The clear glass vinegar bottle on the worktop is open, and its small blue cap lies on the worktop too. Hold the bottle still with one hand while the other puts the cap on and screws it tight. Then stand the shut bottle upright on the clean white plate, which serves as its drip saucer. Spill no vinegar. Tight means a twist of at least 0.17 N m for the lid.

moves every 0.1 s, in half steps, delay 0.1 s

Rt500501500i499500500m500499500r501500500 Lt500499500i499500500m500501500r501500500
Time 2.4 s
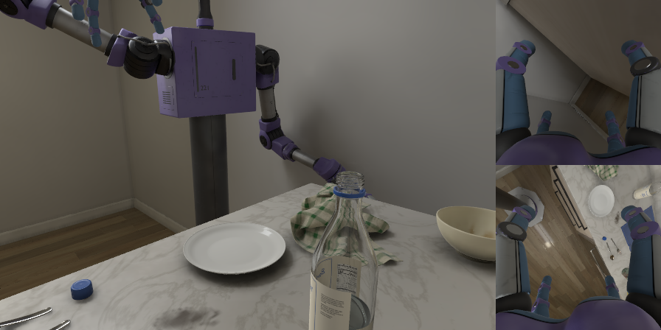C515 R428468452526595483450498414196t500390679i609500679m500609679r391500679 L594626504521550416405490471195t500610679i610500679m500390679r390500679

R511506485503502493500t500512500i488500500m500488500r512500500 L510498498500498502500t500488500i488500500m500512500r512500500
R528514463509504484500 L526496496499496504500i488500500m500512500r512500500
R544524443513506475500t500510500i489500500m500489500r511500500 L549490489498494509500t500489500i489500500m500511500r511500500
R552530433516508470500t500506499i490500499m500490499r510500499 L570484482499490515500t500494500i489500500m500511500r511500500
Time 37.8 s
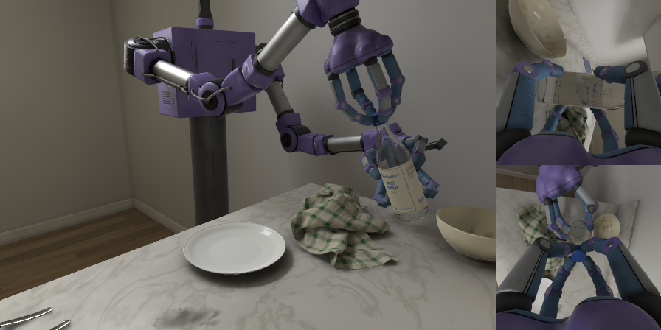C515 R566521423538592495495497400024t500479677i523497677m503522677r479502677 L583559424472518406535410473086t500553677i553503678m497447677r448493677

R502502500540592495500 Lt498481494
R502502500534582496500i465509477m490466477r530492480 Lt498481494
R498500500488474503500i467512478m487467477r530487479 L500500500500500500500t498481494
Ri469516479m483467478r530483479 Lt498481494
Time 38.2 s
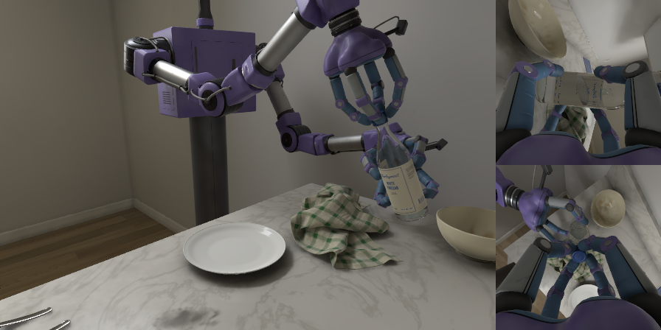C515 R566521423538592496443520420023t500479677i521491676m510521676r481509676 L583559423472518406535411472086t500553677i553503678m497448677r448493677

Ri469517479m483467477r531482478 Lt498481494
Lt498481494
Lt498481494
R500498500504508499500 Lt498481494
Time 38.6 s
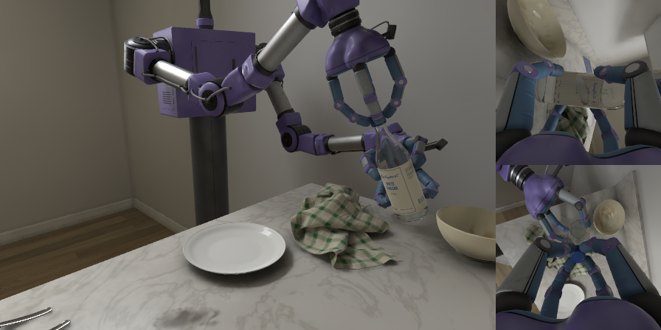C515 R566521423538592496467509406024t500478677i520496676m503522677r477503678 L583559423471518406534410472086t500553677i553503678m498448677r448493677

R500498500512524497500t500523485i471514480m489467477r535486476 Lt498481494
R500498500514534497500 Lt498481494
R500500500500498500500i472516480m488467477r535485476 L500500500500500500500t498480493i470479487
Rm486467477r535483475 Lt498480493
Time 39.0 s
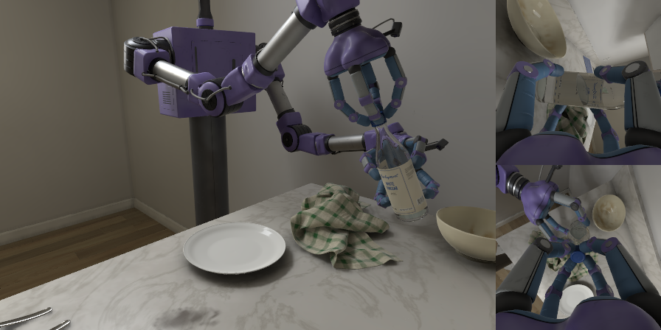C515 R566521423538592496455515412023t500479677i520496676m504521677r477504678 L583559423470519406534410471086t500553678i553503678m498448677r448493677

R500498500498494500500 Lt498480493
Lt498480493
Ri473516481m487467477r535483475 Lt498480493
R500500500t500522487i474511483m491469479r534488477 Lt498481494i471479488r528524489
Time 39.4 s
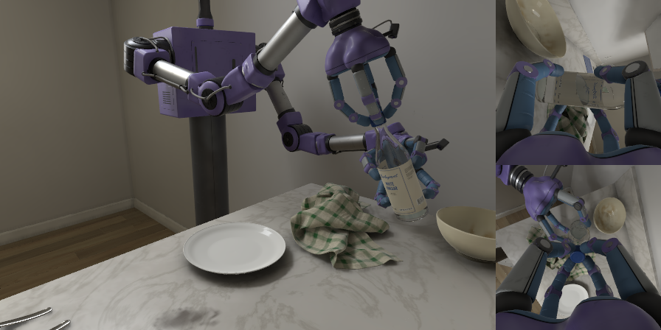C515 R566521423538593496462512408024t500478677i520498676m503521677r477503678 L583559424470519407533410471086t500553677i553503678m498448677r448493677

Rt500510495i488504494m496486493r516493492 Lt498482494i472480488m519528489r527524489
R500500500t500499500i500499500m500501500r500501500 Lt498483494i473480489m519527490r526523490
R500502500t500498500i502500500m500503500r498500500 Lt499483495i474481490m519526491r525523491
Rt500496500i504501500m499504500r496499500 Lt499484495
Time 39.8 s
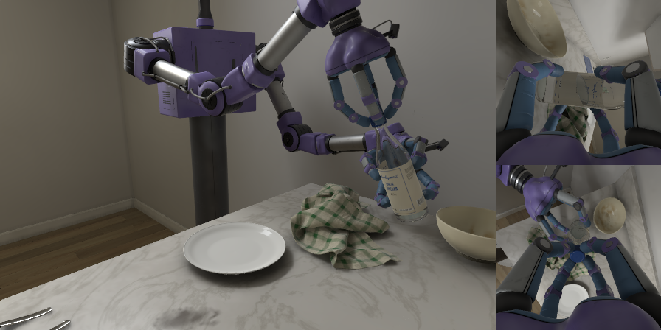C515 R566521423538592496462512408027t500477678i521497677m504523678r476504678 L583559424470519406534410471086t500553677i553503678m498448677r448493677

R502502502498498498500t500489500i512502500m498511500r489497500 Lt499484495i475481490m518525491
R502500502497492497500t500489500i514503501m496513501r488496500 Lt499484495r524523491
R504500501494484493500i510502501m497510501r492497500 L500494500499500504500t499484495
R505498497492476492500t500497501i505501502m498504502r497499501 L500494500499500506500t499484495r524522491
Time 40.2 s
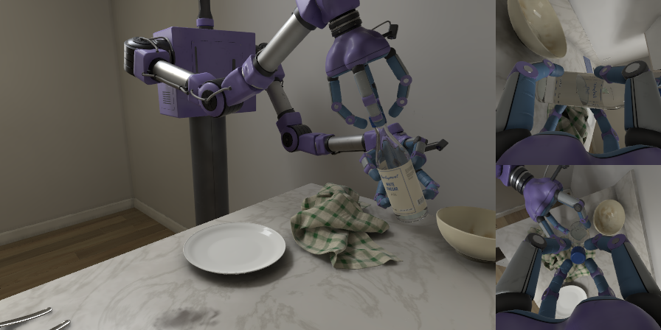C515 R566522423540592496466511407048t500466678i533499677m501534678r465501678 L583559423471518406534410472086t500553677i553503678m498447678r447493678

R508498498490470490500m500501501 L500492500500500508500t499484495i476482491
R510496500488468491500 L500492502500500508500t499485495
R512496499486468491500 L500492502500500510500t499485495
R514494499486466491500 L500492502500500510500t499485495
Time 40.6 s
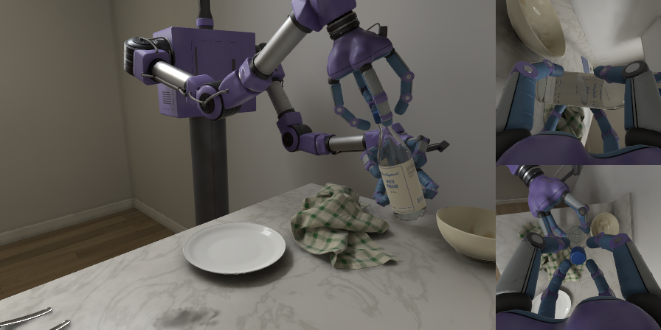C515 R568521423546589498487505401052t500464679i535500679m500536679r464500679 L583558424470517406539413472086t500553677i553503678m498447678r447493678

R514494497486466491500 L500490500501500512500t499485495
R514492497486468491500 L500490500501500512500t499485495
R516492498484468491500 L500490500501500512500t499485495
R516492498484468491500 L500490500501500512500t499485496
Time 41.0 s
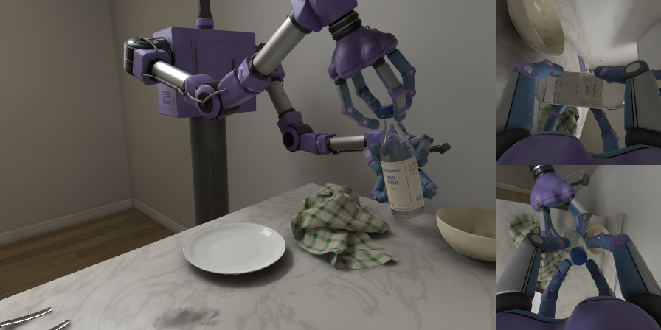C515 R572520423552586501511494401052t500464679i535500679m500536679r464500679 L583557424468515406547417471086t500553677i553503678m498447678r447493678

R516492498484470491500 L500490500501500514500t499485496
R514494499484470491500 L500490500501500514500t499485496
R514496499482470492500 L500490500499500513500t499485495
R514496499481470490500 L500490500498500511500t499484495
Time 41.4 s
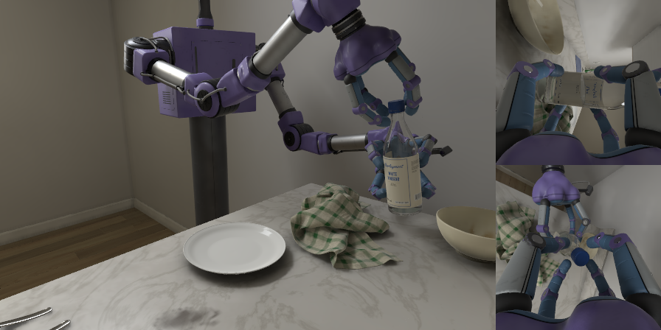C515 R575518422556583503533481407052t500464679i535500679m500536679r464500679 L583555423467513406555422470086t500554677i553503678m498447678r447493678

R512496499481470490500 L500492502500500510500t499484495
R510500500481470488500 L500492502500500510500t499485495
R508500498482472486500 L500492500500500510500t499485495
R506500499482474486500 L500492500500500508500t499485495
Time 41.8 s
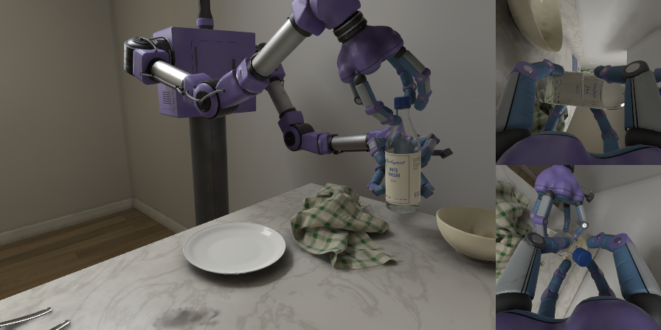C515 R578518422562579505550466420052t500464679i535500679m500536679r464501679 L583554424466510406561426470086t500553677i553503678m498447678r447493678

R504500499483476488500 Lt499485496
R502502502485482489500t500503500i497500500m500497500r503499500 L500496502500500502500t499485496
R500504500492490492500t500512500i488500500m500487500r513499500 L500496500t499485496
R500504500497496495500t500512500i488500500 Lt499485495
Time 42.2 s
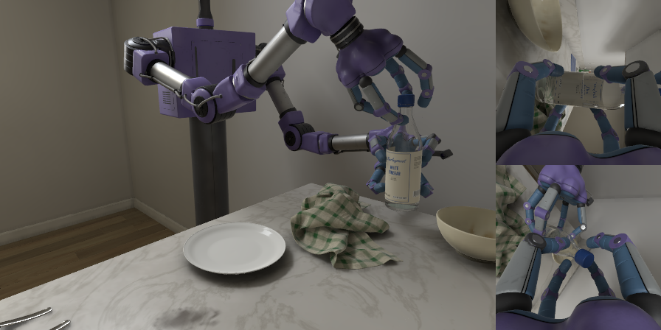C515 R579518422568573506557453433049t500466679i534500679m500535679r465500679 L583553424466510406563428470086t500554677i553503678m498448678r447493678

R500504500t500513500i487500500m500487500r513500500 L500496500498500500500t499484495
R500504502500500500500t500510500i496500499m500490499r503500499 Lt499484495
R500504502t500505497i489501494m500490495r511500494 L498496500t499485496
Rt500504495i488501492m500489492r513499492 Lt499485495
